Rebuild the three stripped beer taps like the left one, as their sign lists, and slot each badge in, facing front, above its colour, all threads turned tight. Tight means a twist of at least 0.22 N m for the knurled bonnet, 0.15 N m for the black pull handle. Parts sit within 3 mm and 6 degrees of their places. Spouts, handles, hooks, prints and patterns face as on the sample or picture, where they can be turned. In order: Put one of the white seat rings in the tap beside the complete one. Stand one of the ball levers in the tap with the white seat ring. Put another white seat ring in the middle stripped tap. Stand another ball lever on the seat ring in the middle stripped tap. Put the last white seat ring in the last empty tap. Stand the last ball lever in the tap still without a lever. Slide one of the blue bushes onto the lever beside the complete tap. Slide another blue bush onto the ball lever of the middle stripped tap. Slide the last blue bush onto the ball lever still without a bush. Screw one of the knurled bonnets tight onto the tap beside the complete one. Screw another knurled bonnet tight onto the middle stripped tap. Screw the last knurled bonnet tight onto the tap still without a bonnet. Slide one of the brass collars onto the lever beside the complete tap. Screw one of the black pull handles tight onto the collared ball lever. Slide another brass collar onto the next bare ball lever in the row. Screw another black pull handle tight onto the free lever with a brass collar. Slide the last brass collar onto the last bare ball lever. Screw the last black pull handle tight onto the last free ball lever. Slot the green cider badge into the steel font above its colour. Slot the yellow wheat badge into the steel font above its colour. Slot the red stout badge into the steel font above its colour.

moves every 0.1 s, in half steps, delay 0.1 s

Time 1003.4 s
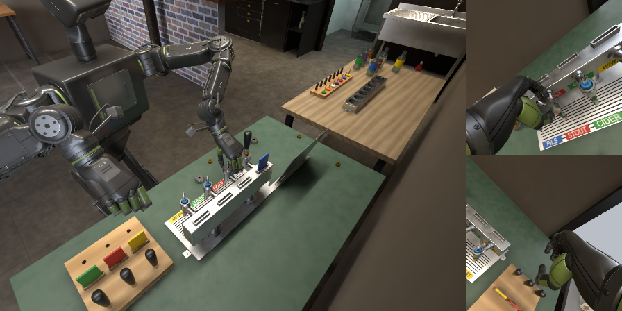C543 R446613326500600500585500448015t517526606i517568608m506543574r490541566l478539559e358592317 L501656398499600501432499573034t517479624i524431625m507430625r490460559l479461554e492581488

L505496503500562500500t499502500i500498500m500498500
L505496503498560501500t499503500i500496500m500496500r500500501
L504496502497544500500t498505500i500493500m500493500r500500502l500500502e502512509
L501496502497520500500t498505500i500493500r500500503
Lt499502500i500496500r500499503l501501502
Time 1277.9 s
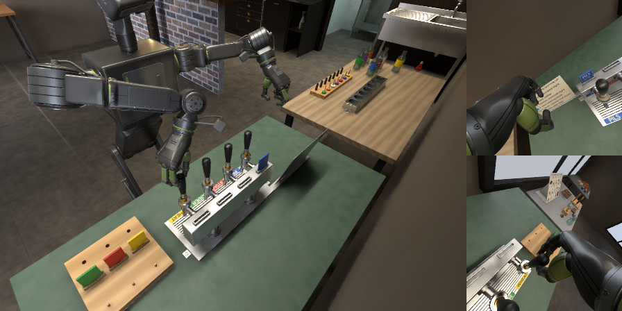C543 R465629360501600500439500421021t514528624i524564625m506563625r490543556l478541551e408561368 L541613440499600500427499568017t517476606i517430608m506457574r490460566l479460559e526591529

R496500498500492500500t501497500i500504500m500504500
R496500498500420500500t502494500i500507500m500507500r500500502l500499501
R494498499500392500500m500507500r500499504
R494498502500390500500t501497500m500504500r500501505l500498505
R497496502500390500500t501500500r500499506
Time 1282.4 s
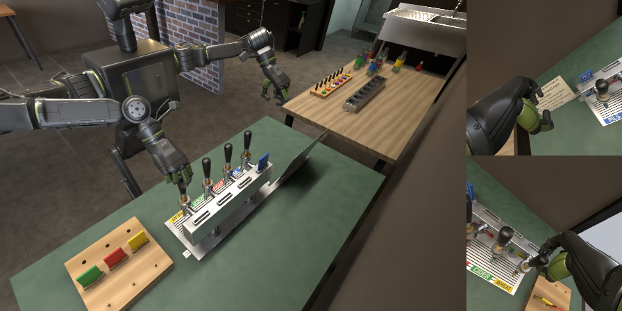C543 R465629360500600501570500428021t514529624i525565626m506565625r490540564l479540557e375569354 L541613440499600500427500568017t517476606i517430608m506457574r490460566l479460559e526591529

R497500500500612500500t503516495i498490497l501501498e604472533
R497500500500612500500r500500497l500500498
R496500498501612502500l500500498e595488540
R498500497501612502500e587484546
R496500498501612502500t501509498i499495499m500497499e578484551
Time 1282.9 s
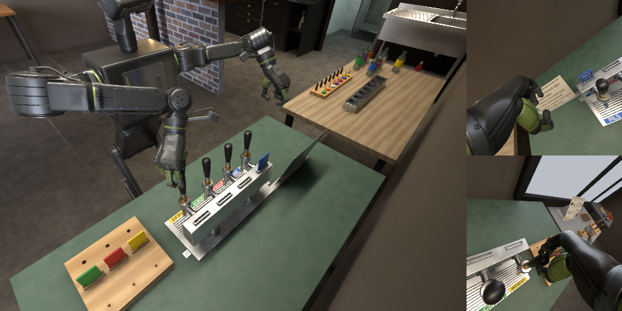C543 R465629360500600500472500404021t515529624i524564626m506564624r490540560l479540554e401563363 L541613440499600500427499568017t517476606i517430608m506457574r490460566l479460559e526591529

R496500498500610500500t500501500i500501500m500501500r500500501l500500501e568500541
R496500498500586500500t500498500i500503500m500503500
R496500498500542500500t501497500i500505500m500504500
Rt501495500i500507500m500506500r500500502l501500502
Rt501495500i500505500r500500503l500500502
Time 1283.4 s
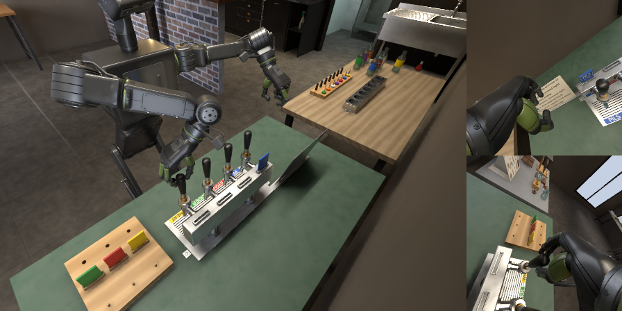C543 R465629360500600500411500454027t514525624i524567626m506567624r490540560l478540554e415563371 L541613440499600500427499568017t517476606i517430608m506457574r490460566l479460559e526591529

Rt501497500m500503501r500501503
R498498501500474500500t500499500i499500500r500501503l500500502
R497498500500430500500r500500502
R496498498502400499500t500501500r500500502l500500502e449472484
R494498499502390499500
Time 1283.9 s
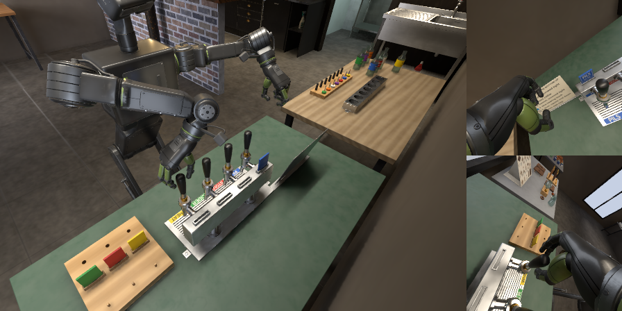C543 R465629360500600500425500434036t515521624i524572626m506572625r490541565l478540557e412561370 L541613440499600500427499568017t517476606i517430608m506457574r490460566l479460559e526591529

R496498501499390498500r500500501
R497498502499390498500l501500501
R498496501500392500500e410506466
R497498500500392500500l501499501
R496498501499392498500t500505500i500494500m500495500
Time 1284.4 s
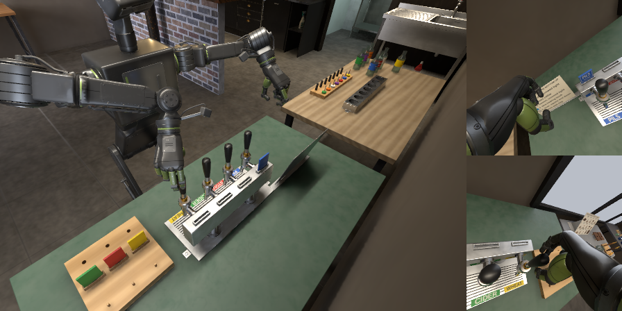C543 R465629360500600500519500402035t515522624i524572626m506572625r490540566l479540559e390558362 L541613440499600500427499568017t517476606i517430608m506457574r490460566l479460559e526591529

R496498501500396497500e408538473
R496496498502404499500i500494500m500495500
R499496498500414500500t500504500i500499500m500495500
R500498500500422500500t500504500m500500499
R498498501502454499500t500504500m500501499
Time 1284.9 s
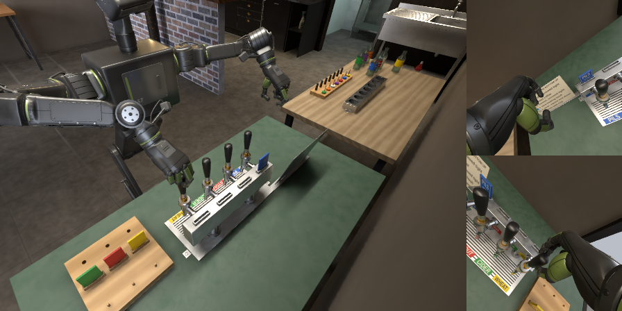C543 R465629360499600500593500464024t515528624i524567626m506565626r490540566l479539560e367569354 L541613440499600500427499568017t517476606i517430608m506457574r490460566l479460559e526591529

R497498502502512499500t500504499i500495499m500496499
R496500501500558500500t500509497i499492498m500492498r500500497l500500498e520496500
R498500501500580500500t501510497i499491498m500491498
R498500501500594500500t502511497m500491497r500500497l501500497
R497500500498602501500t502515496i499491498m499491497r500500497
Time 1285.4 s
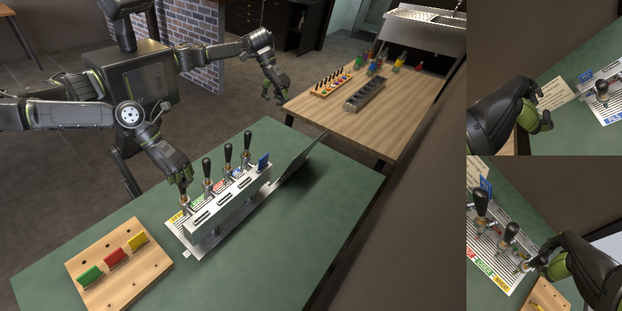C543 R465629360500600501583500444021t514529624i524566626m506565625r490540564l479539558e371569354 L541613440499600500427500568017t517476606i517430608m506457574r490460566l479460559e526591529

R497500500500608503500r500500497l501501497
R497500500501610502500t502516495r500500497
R497500500500612500500t502512497i498494498m500495498r500500497l500500498
R497500500498612501500t502513496l500500498e597494536
R496502498501610502500t502515496i498493498m500494498r500501497l500500498e588498538
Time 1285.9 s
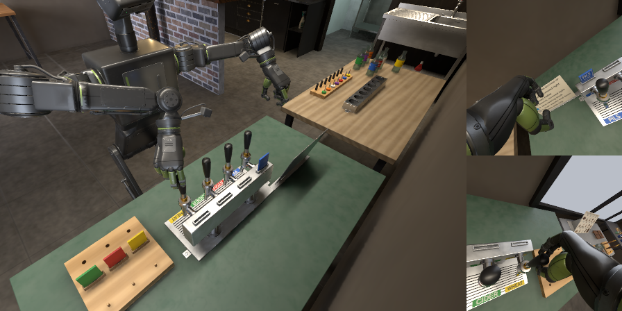C543 R465629360501600500486500401021t515528624i524565626m506564625r491540559l479540554e400562363 L541613440499600500427499568017t517476606i517430608m506457574r490460566l479460559e526591529

R496502498501610502500t501509498i499496499m500496499r500500499l500500499e576496542
R496500498500610500500t500502500i500499500m500499500r500500501l500500501
R496500498500576500500t500498500i501502500m500502500
R496502498500490500500t500497500i500504500m500504500
R496500498499418498500t501494500i500508500m500507500r500500502l500500501e461478490
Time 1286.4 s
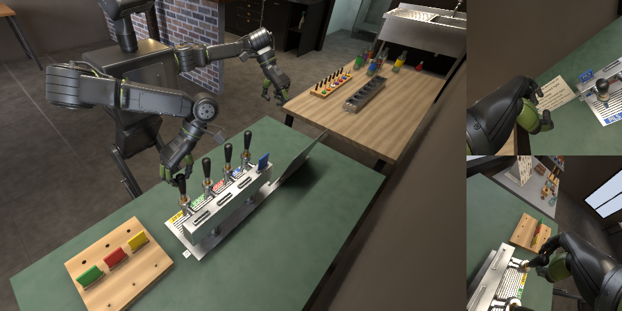C543 R465629361500600500417500444023t514527624i524565626m506564625r491540559l479540553e413563369 L541613440499600500427499568017t517476606i517430608m506457574r490460566l479460559e526591529

R494496499499392498500i500506500m500507500r500500503l501499502
R494496502500388500500t501497500i500503500m500504500r500500504l501498503
R497496502500388500500r499500504
R497498500499390498500t500501500l500500502e410502466
R497498500500390497500r500500502
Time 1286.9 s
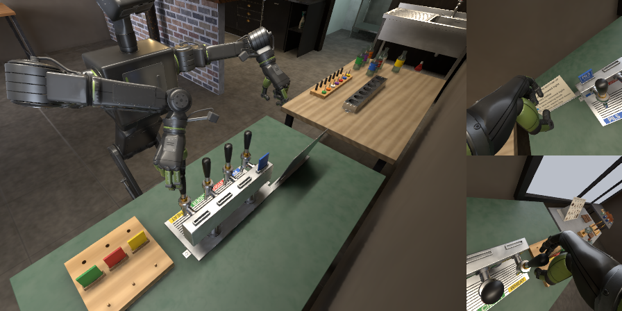C543 R465629360500600500495500400036t515521624i524572626m506572625r491540563l479538557e396559363 L541613440499600500427500568017t517476606i517430608m506457574r490460566l479460559e526591529

R498498501500392500500t500505500i500494500m501495500r500500502l500501502
R497498500500396500500t500505500
R497496500502400499500t500505500i500494500m500495500e421538480
R497496500500412497500t500504500i500494500m500495500l500500501
R497496500500420497500t500504500i500499500m500499500
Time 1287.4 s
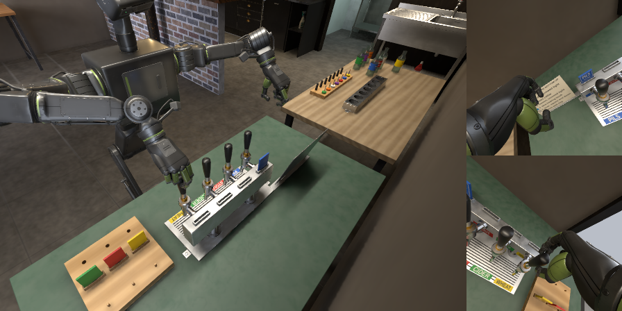C543 R465630360499600500581501442026t515526624i524568626m507567625r490540566l479539559e372566355 L541613440499600500427499568017t517476606i517430608m506457574r490460566l479460559e526591529

R497498500502442499500t500504500m500501500
R498498501502502499500t500504499i499494499m500496499
R497500502500552500500t500510497i499490497m500493497r500500497l500501498e520488502
R497500502500578500500t501516495i498487496m499490496l501500497e539502498
R498500501501596502500r500500497l501501497
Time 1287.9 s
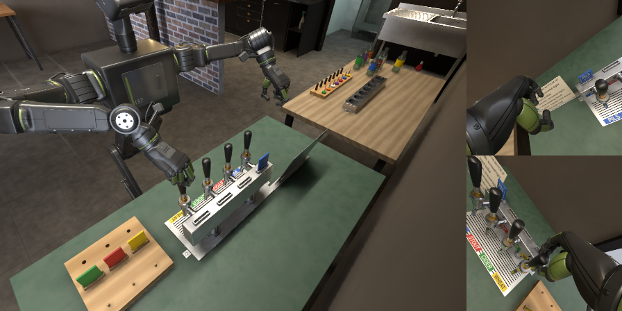C543 R465629360500600500592500460022t515529624i524566626m507566626r490540565l479539559e368570354 L541613440499600500427499568017t517476606i517430608m506457574r490460566l479460559e526591529

R497500500501608502500t503515495i498489497r500500497l501501497
R497500500500612500500r500500497
R497500500500612500500r500500497l500500498e603472531
R497500500500612503500i498490497m500494498r500500497l500500498e605472540
R497500500500612503500
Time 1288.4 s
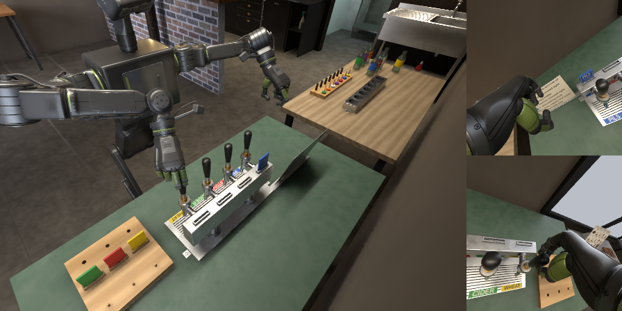C543 R465630360501600501518501402020t515529624i524564625m505564624r490540561l479540555e390565358 L541613440499600500427499568017t517476606i517430608m506457574r490460566l479460559e526591529

R496500498500610500500r500501498l500501498e586490542
R496500498500612500500t502510498i499494499m500496499l500500499e576490545
R496500498500610500500t501502500i500499500m500499500r500500501l500500501e570496544
R496500498500576500500t500499500i500502500m500502500
R496500498500490500500t500497500i500505500m500504500
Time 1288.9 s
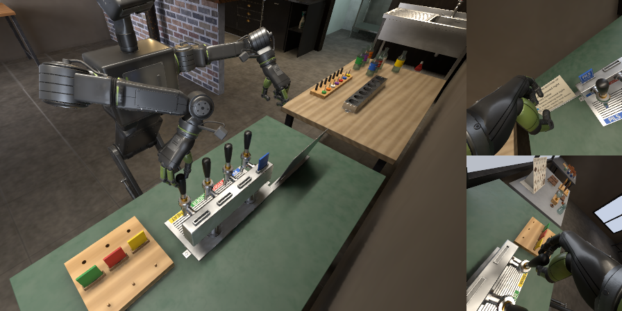C543 R465629361500600500423500436021t514527624i525564626m506564625r490541558l478540553e412561370 L541613440499600500427499568017t517476606i517430608m506457574r490460566l479460559e526591529

R493500498500418500500t501495500i500508500m500507500r500500501l500500501
R494498499500392500500t501495500i500506500r500500503l501499503e438474480
R496496501499388498500t501496500r500500504l501499504
R497496502499390498500t500499500i499500500m501501500r500500504l500499504
R498498501502390499500m501501500r500500503l500500502
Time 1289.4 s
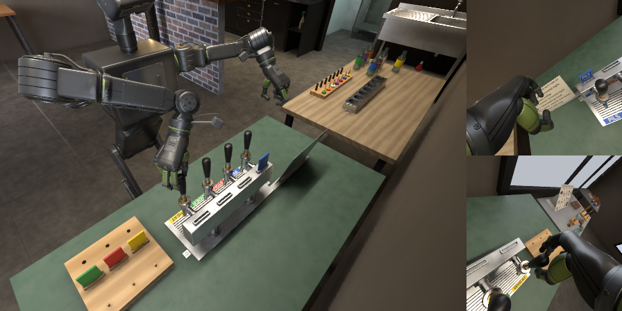C543 R465630360500600500474500403035t515521624i524572626m506571625r490540562l479540556e401557366 L541613440499600500427500568017t517476606i517430608m506457574r490460566l479460559e526591529

R498498501502390499500t500501500l500500502
R497496500499392498500t500505500i500494500m500496500r500500502
R497496500499396498500t500505500
R497498500500402500500t500505500i500494500m500495500
R497498500502412499500t500504500i500499500m500495500
